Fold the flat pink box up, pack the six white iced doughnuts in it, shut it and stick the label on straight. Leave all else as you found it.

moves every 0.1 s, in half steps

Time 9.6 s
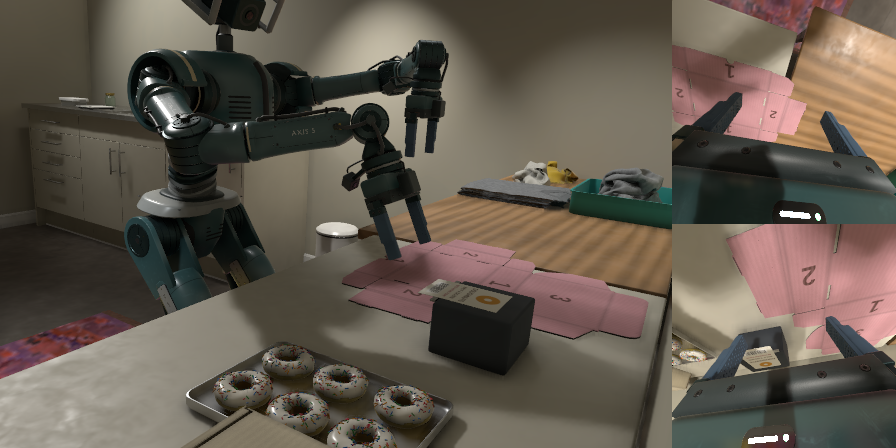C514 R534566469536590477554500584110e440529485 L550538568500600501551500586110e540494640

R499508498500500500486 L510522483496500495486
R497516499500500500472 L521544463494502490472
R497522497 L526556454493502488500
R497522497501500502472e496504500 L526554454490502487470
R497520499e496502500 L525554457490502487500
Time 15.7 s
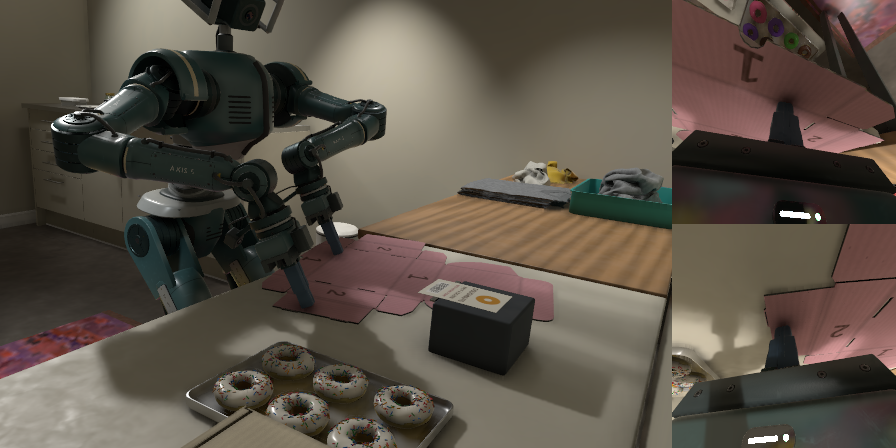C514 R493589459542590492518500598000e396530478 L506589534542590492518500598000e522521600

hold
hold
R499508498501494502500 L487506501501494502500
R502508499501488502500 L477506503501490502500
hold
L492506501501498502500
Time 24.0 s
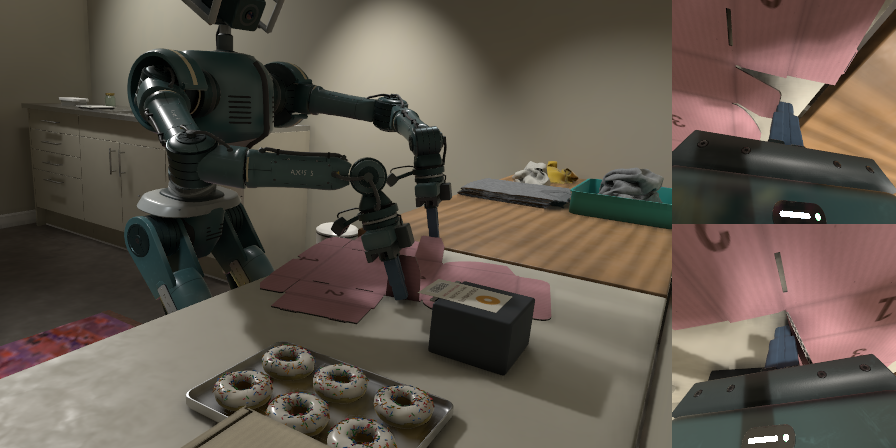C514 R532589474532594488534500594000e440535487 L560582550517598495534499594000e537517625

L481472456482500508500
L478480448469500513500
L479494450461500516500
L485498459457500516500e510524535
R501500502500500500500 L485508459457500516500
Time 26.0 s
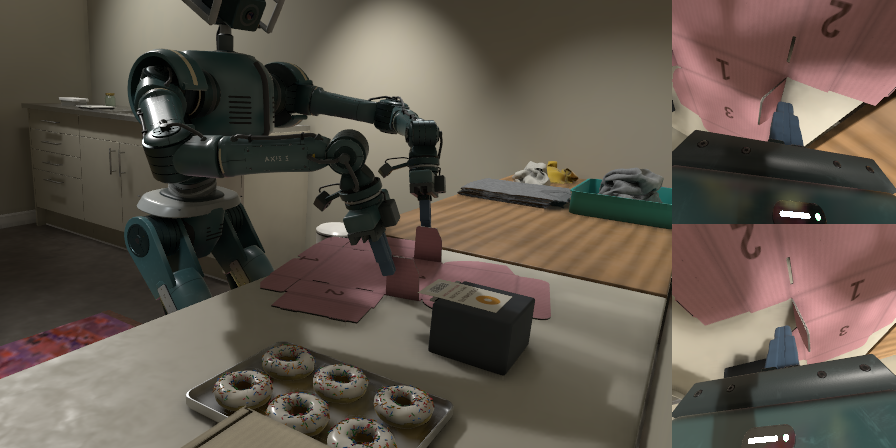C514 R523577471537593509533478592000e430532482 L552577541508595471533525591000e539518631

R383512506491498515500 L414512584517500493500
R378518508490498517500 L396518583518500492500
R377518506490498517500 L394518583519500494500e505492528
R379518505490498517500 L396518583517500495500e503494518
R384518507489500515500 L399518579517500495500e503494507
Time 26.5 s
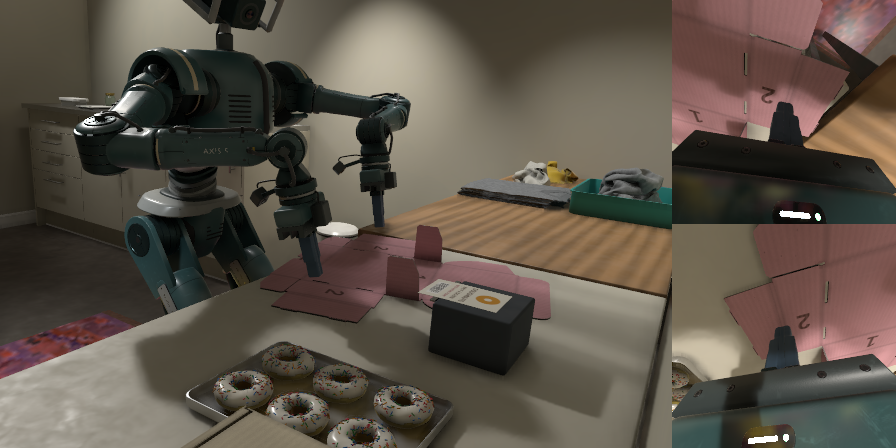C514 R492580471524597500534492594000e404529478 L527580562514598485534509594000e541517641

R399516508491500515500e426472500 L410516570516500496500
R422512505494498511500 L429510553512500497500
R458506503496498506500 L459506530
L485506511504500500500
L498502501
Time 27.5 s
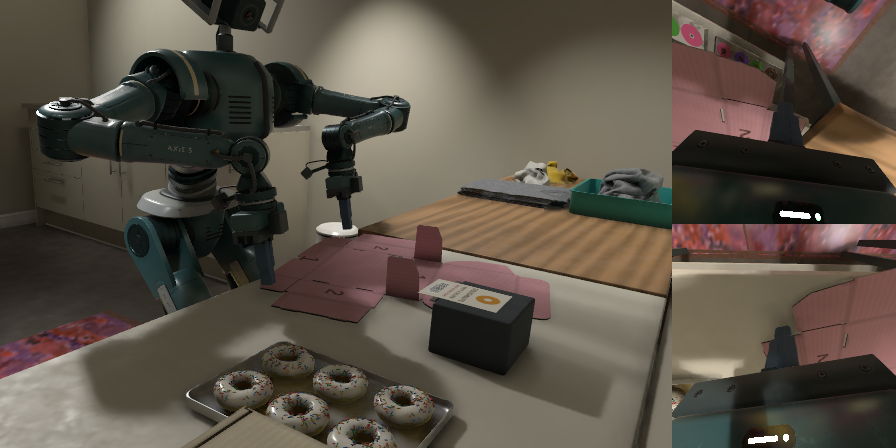C514 R475586473516598494534500594000e391525478 L512587573516598494534500594000e541519639

R498530505 L498532496
R500518506 L498518494
R504506509 L496506491
R506506515 L497500488
R507506517503500501500 L497500488
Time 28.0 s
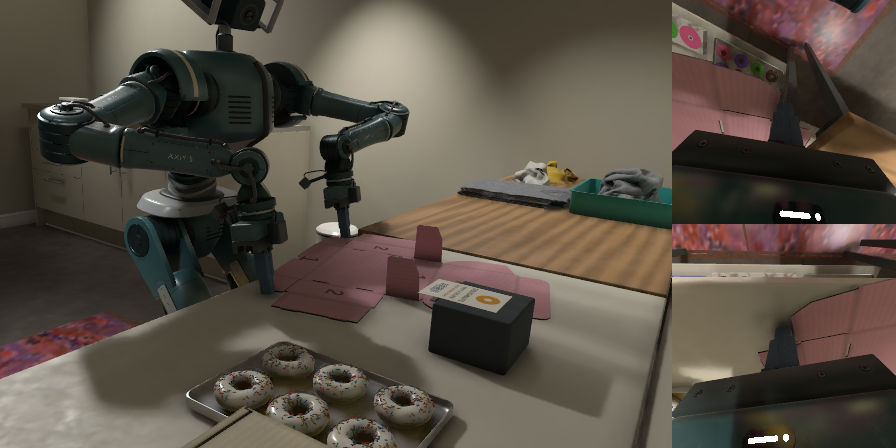C514 R475590474516598493534501594000e391526478 L511591571517598494535500594000e540522637

L497500493
R505506511
hold
hold
R505504513 L498498494
R506502515 L497498493
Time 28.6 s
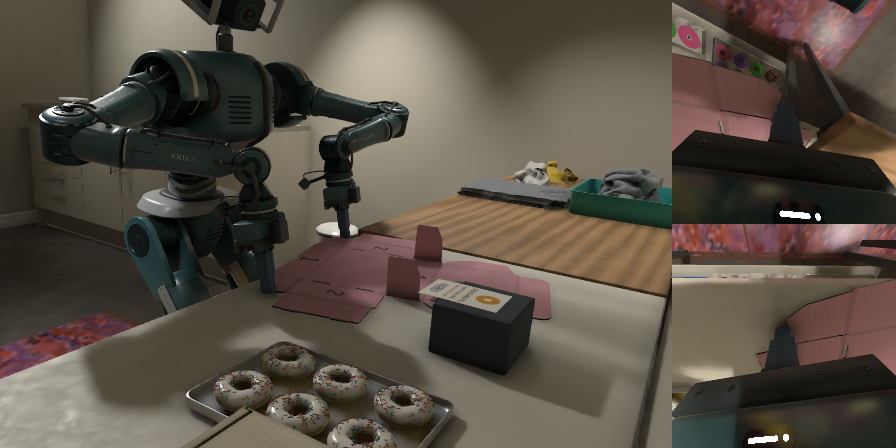C514 R475590475515599493535501594000e391527478 L511591571517598495534499594000e540522636

hold
hold
hold
R505494513 L496490491
R506486515 L496480491
R507478517 L495474489
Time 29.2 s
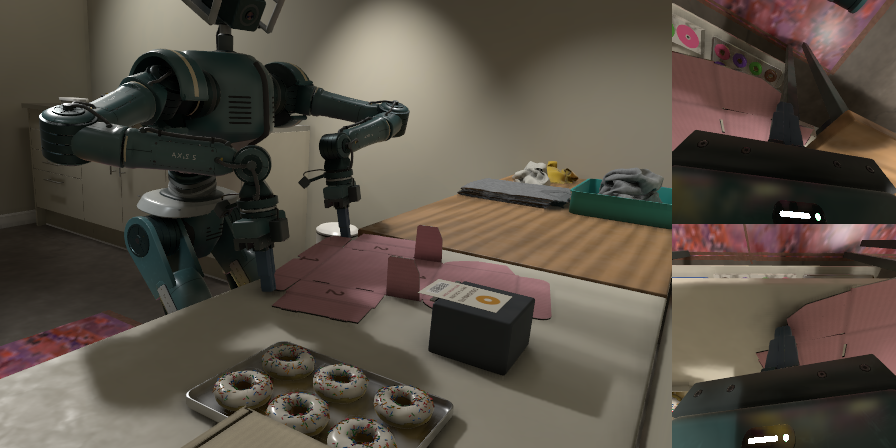C514 R475588475515599493535502594000e391526478 L511590571517598496534498594000e540521636

R508476518 L495472487
R508476518 L494472485
R508476518 L493470483
R508476520 L492470482
R508480520 L492474482
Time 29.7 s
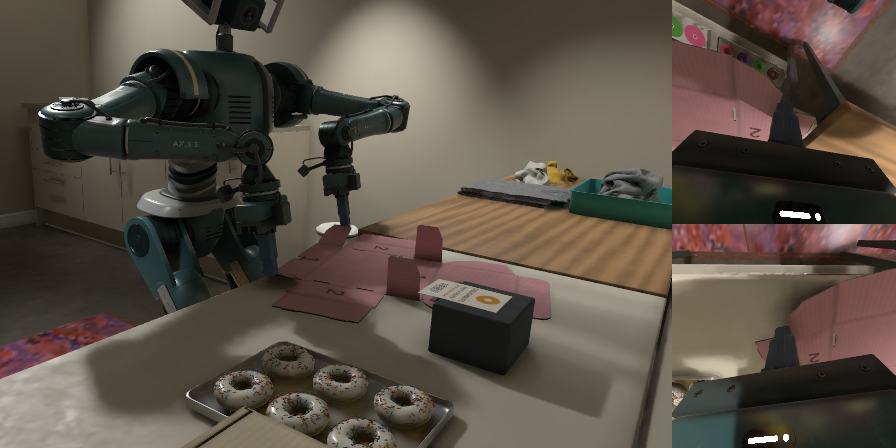C514 R476582477516599493535501594000e392525478 L510582569517598496534498594000e540518634

R505498511 L496494491
R500520500 L502518504
R499532492 L505532511
R499534492 L505532511
R500534494 L504532509
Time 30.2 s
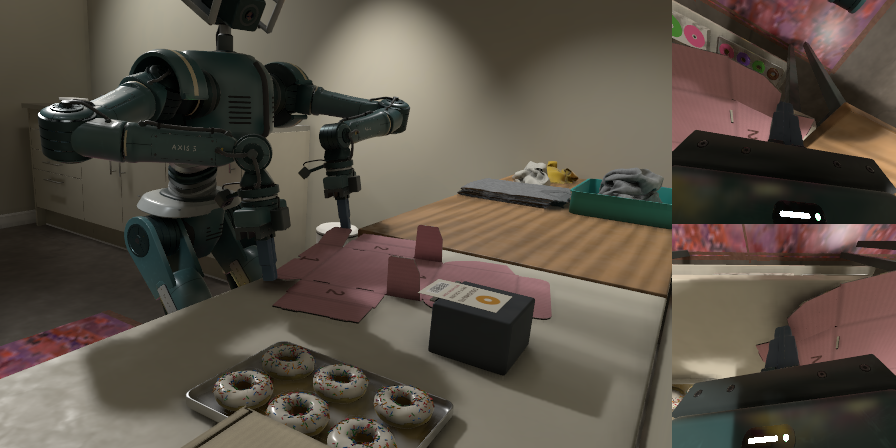C514 R475585476516599494534500594000e391526478 L511585571517598495534499594000e540520636

R498530496 L503530507
R501518502 L499518498
R504504509 L497506493
R505488513 L496500491
R507476517 Le500494494
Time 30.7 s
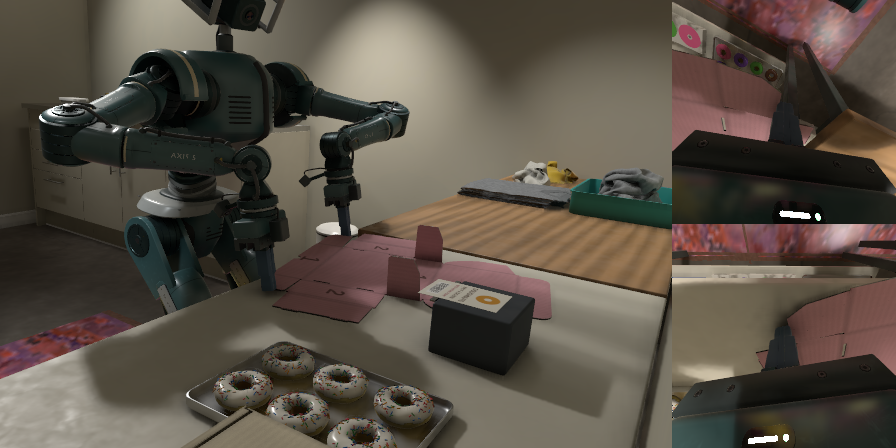C514 R475588475516599493535501594000e391527478 L511590571517598496534498594000e540522637

R509470522
R510470528
R514470538
R517470545509498496500
R521476556523498493500
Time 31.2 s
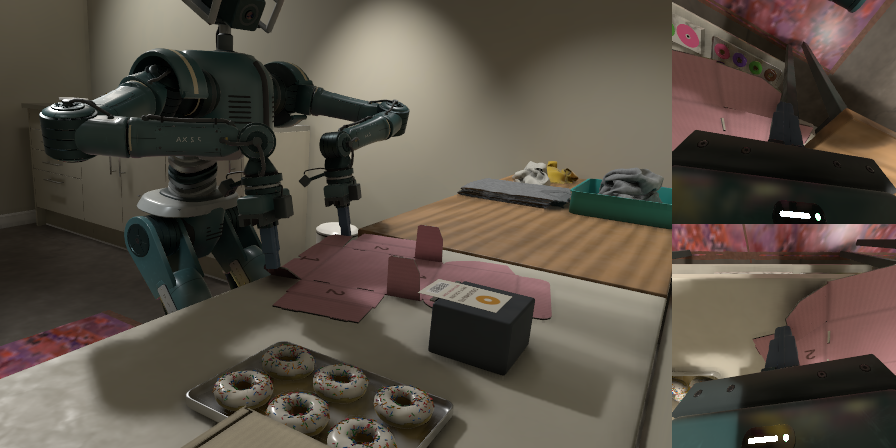C514 R477579480516598494535500594000e393525478 L511589571517598495534499594000e540521636

R521484556534498488500
R519488546541500485500
R515498541545500483500
R518508542542500482500
R518516549535500485500
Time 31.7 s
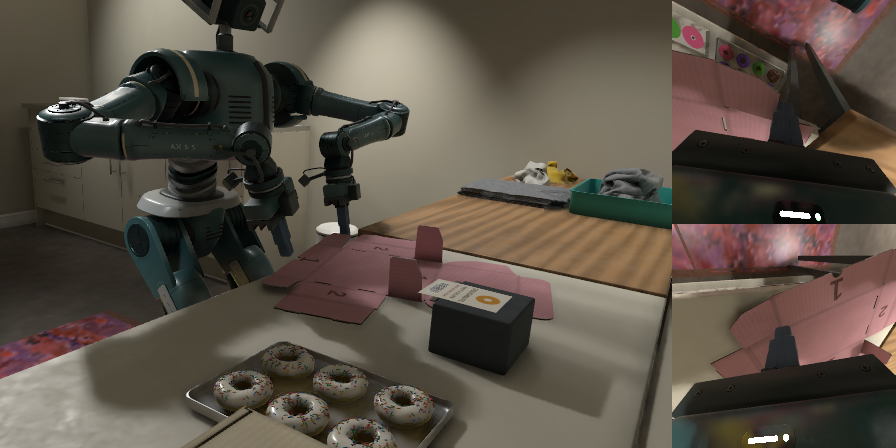C514 R481578492527593525532467589000e391526479 L511589570517598494535500594000e540521636

R518526549515500494500
R517536545496500502500
R514544538485500506500e528516499
R507542523485500506500
R500510500491500504500
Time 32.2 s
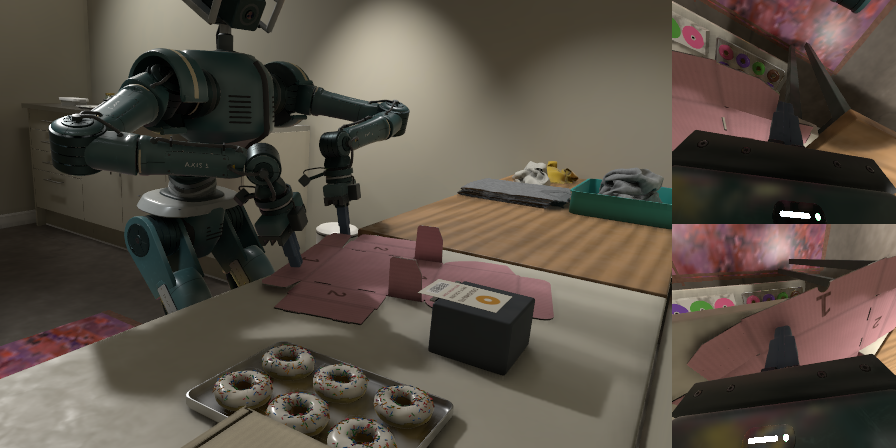C514 R485587504528592528532464588000e395531479 L511589570516598494535500594000e540521636

R492476480494500502500
R485460459492500501500
R481468449484500504500
R482496451474500511500
R486524460465500515500
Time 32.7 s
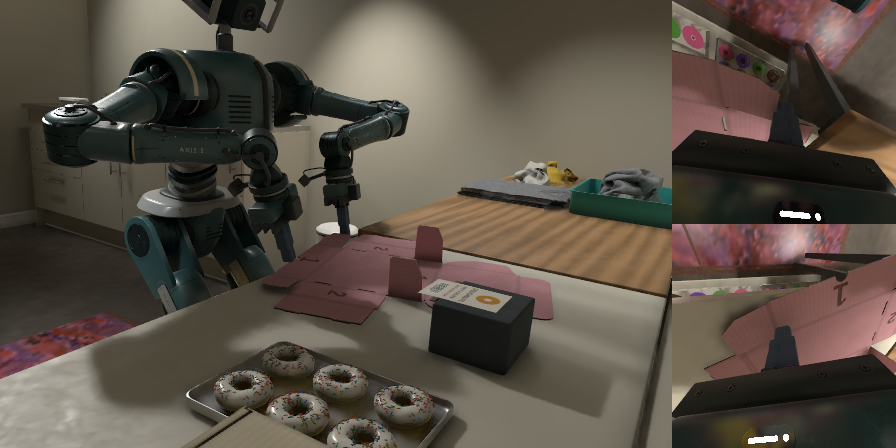C514 R482582494524596516533476591000e393527478 L511589570517598494535500594000e540521636

R493544483463500515500
R502546504468500511500 L500498500
R504530509481500506500 L498488496
L497476493
L495470487
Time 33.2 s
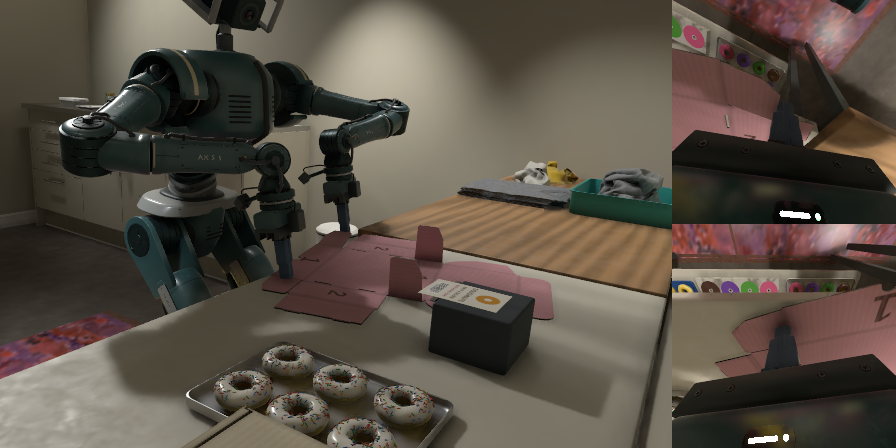C514 R481589492517598494535500594000e399531478 L510587570517598494534500594000e540520636

L492468482
L489466474498500501500
L486468467494502502500
L484472457482502508500
L481478449469502513500
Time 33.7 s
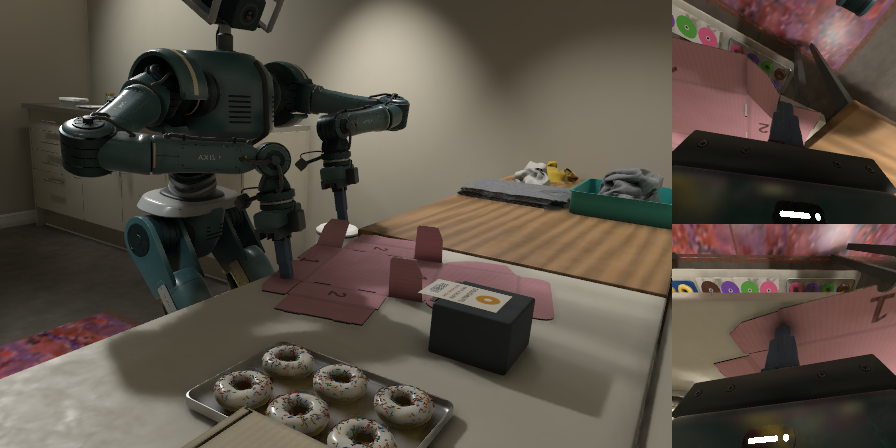C514 R481589493517598494534500594000e399531478 L508578563515598489535505594000e540517632

L483490453461500516500
L485498459457500516500e504528542
L484508457459500515500e503534538
L482516451465500515500
L481526449482500508500
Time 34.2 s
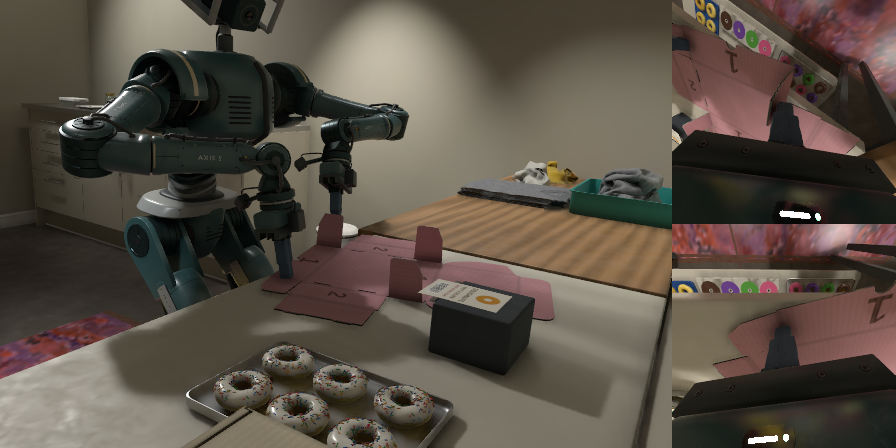C514 R481589493517598494534500594000e399531478 L504578553503591459532538587000e540525640

L483534453500500500500
L484542461513500495500
L488544472517500493500
L495530487511500495500
hold
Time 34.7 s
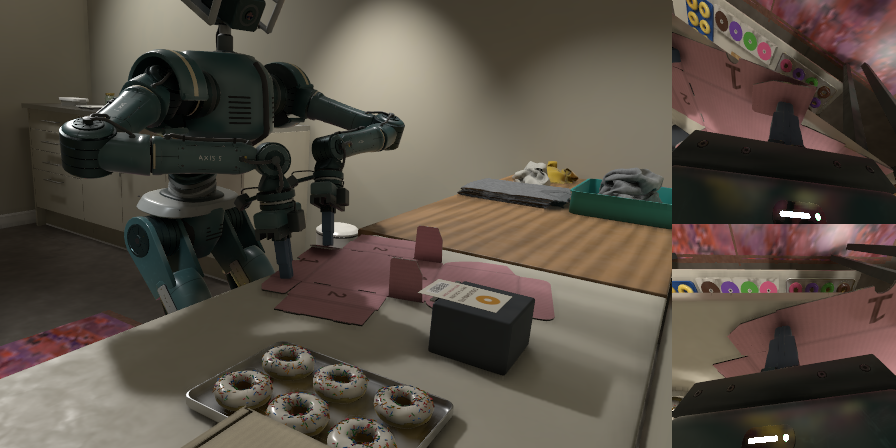C514 R481589493517598494534500594000e399531478 L500588543505592462533534588000e536530627

hold
hold
R498480494514500496500 L503490503
R494454485527498491500 L504478509
R496430476534496488500 L505468513e509476511
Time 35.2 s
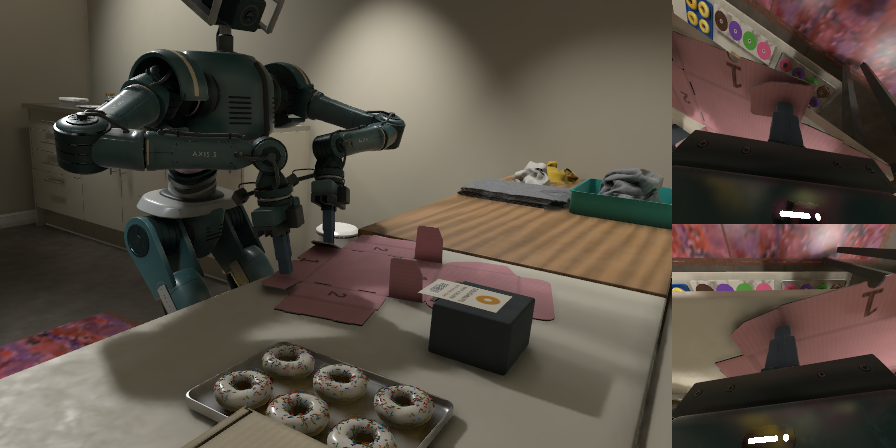C514 R481585491519598503534491594000e396529478 L501586543505592462533534588000e536529628

R503422475531488487500 L507468517502500499500
R524420475520466490500 L510470524504500498500
R543426478505444491500 L515476535506500498500
R557440491498432490500 L518480542507500497500
R558458504498430486500 L519482546507500497500
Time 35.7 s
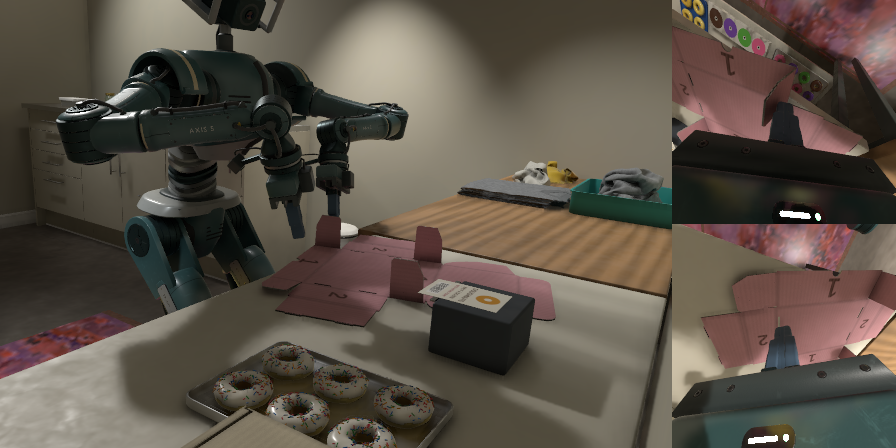C514 R488566486521595525498475597000e402526477 L504579551506594466533531589000e539523634

R558476519500432480500e563504500 L526486547509500496500
R557488533501434476500 L538492545510500494500
R558498541502436473500 L556502540509500490500e508478536
R558504545504436472500 L569510534509498485500
R558510551505436472500 L577514528508498484500
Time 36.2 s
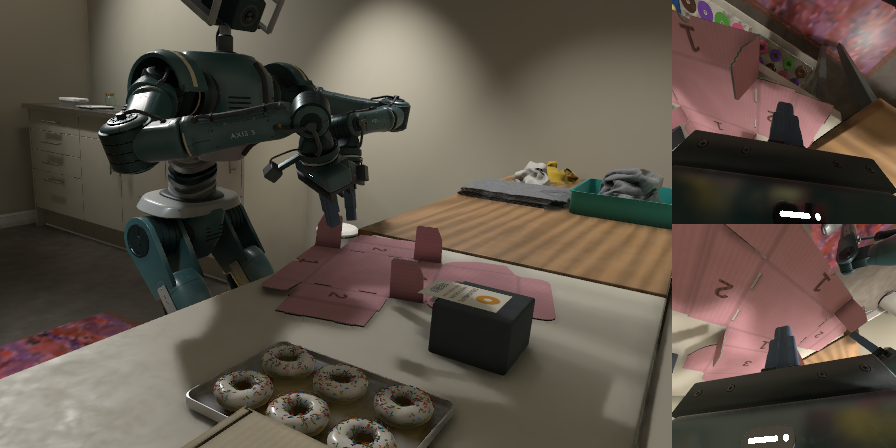C514 R503563495521589540439480577000e418529478 L515578562513595473534521592000e541518644

R559518562505438472500 L577516528508498484500
R557538580507446471500 L576516531508498484500
R558554597508456473500 L575514529506498484500
R551568607509470479500e540546533 L577512528506498484500
R544574605510480483500e532546534 L575514529508498484500
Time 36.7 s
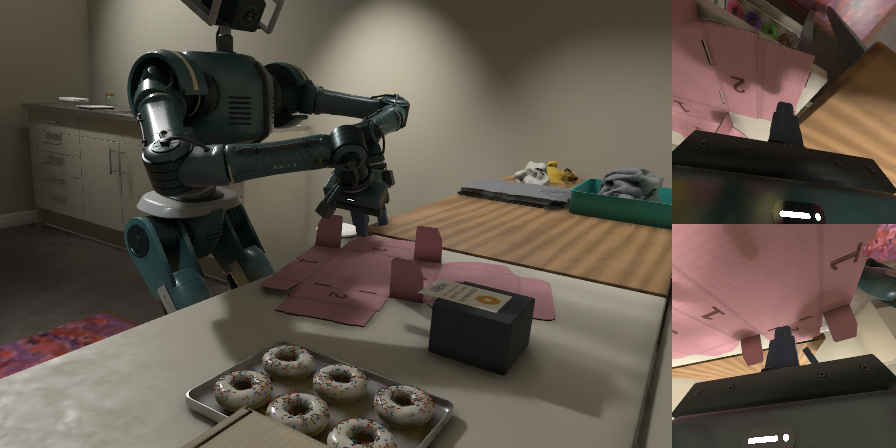C514 R518574517520581555409494541000e432539486 L535581570527594480535510593000e542517652

R533572588507488486500 L567512526507498486500
R523564564506492489500 L559512523505498487500
R513550536 L552508520504500490500
R503540512 L539508516505500491500
R500522500500500500500 L524504510
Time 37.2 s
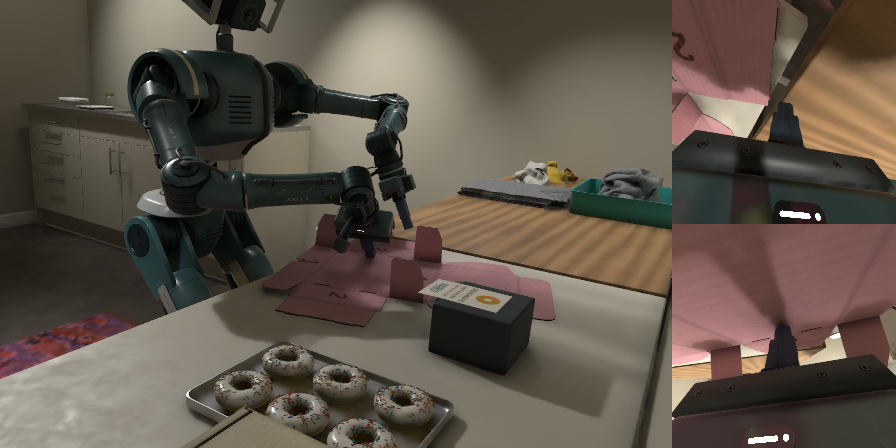C514 R523588532522576561406500534000e436548492 L549584576536592485535501594000e542517656

hold
hold
hold
L494512490500496500500
R499514498 L487522484500494500500e500510474
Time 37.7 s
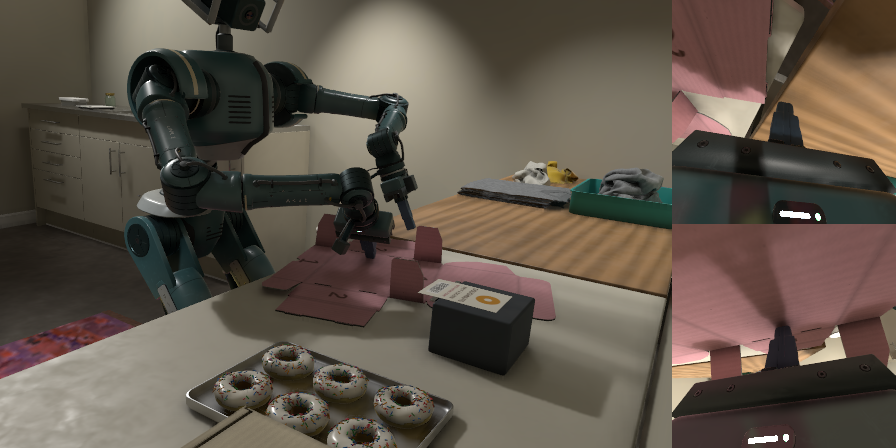C514 R523588532522576561406500534000e436548492 L551584577538591486535500594000e542517656

L488526486500494500500e500506474
L494522490e499508483
L497514488
L496508486
L495502483
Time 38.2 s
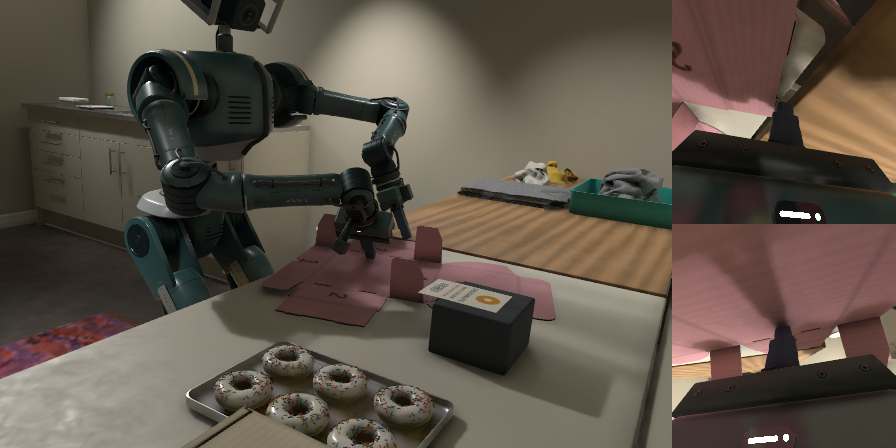C514 R523588532522576561406500534000e436548492 L548589573539591487532500595000e542519651

L496500484
L496500484
L495500487
hold
hold
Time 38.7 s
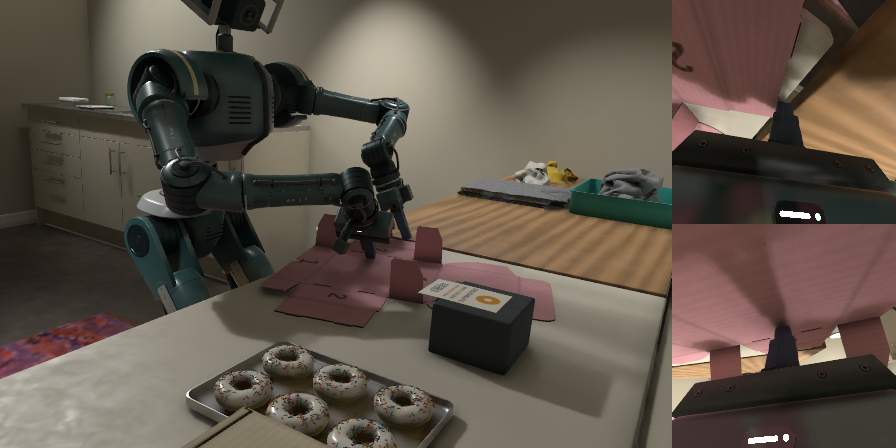C514 R523588531522576561406500534000e436548492 L548589572539591489531499595000e542520649

L494490490
L494480490
L492472486493502503500
L493472483489502505500
L491470478482502508500
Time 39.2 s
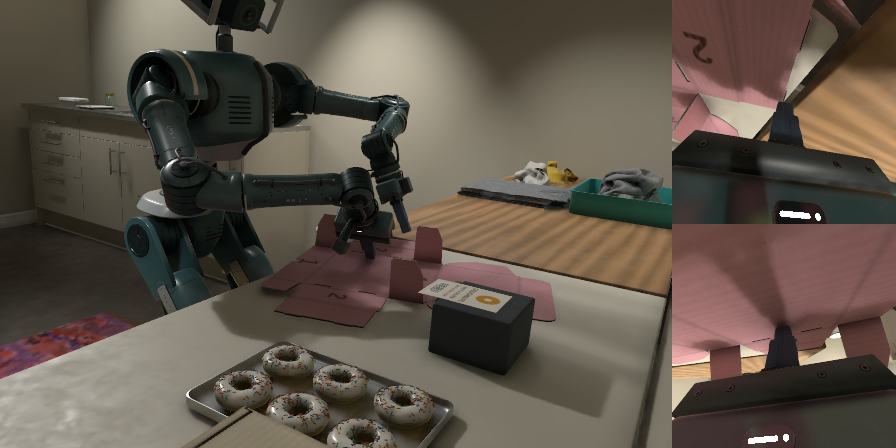C514 R523588531522576561406500534000e436548492 L547584570538591484532504595000e542518649

L494468481477500507500
L494468481472500510500
L492468475470500511500
L491472467468500511500e499500529
L488474462468500511500
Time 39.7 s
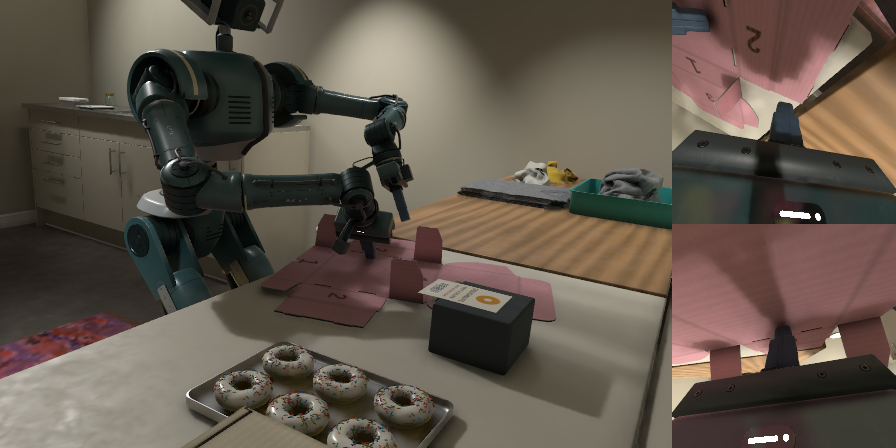C514 R523588531522576561406500534000e436548492 L545576563530587460530531590000e542518657

L487478458470500511500
L487482458472502512500
L493490473483502507500
L500496489493500503500
hold
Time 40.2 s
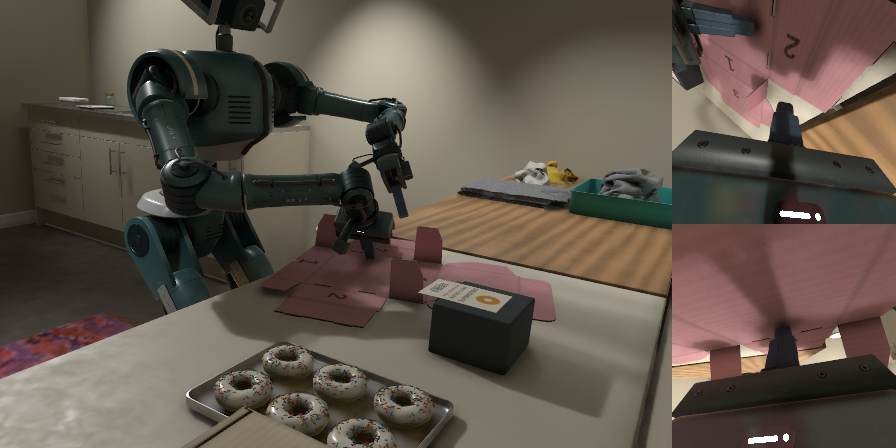C514 R523588531522576561406500534000e436548492 L542572556525581446528547584000e541520659

L500502500500500500500
L502502504502500499500
L509504522513500495500
L511506543523500493500
L481506549526500494500
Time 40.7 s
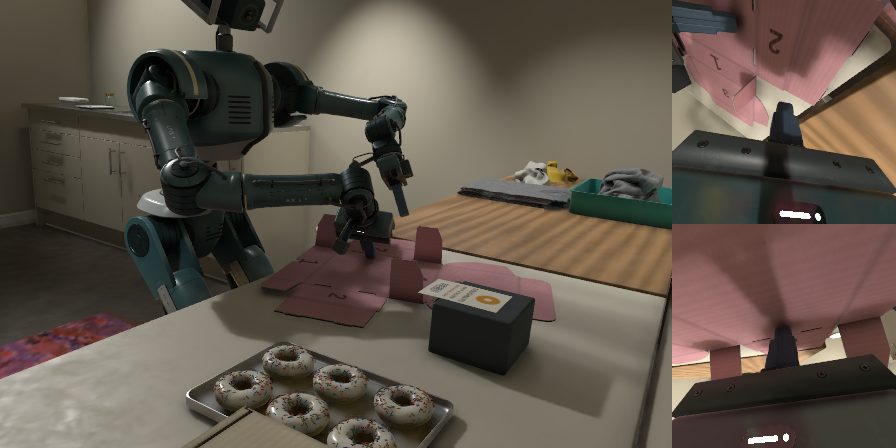C514 R523588531522576561406500534000e436548492 L543573560527584453529539587000e541519659

L443502545525502498500e503480492
L405498533520502500500e504484472
L386496524515502505500e502494458
L377496517513502505500e502498443
L375498513515502509500e497502425
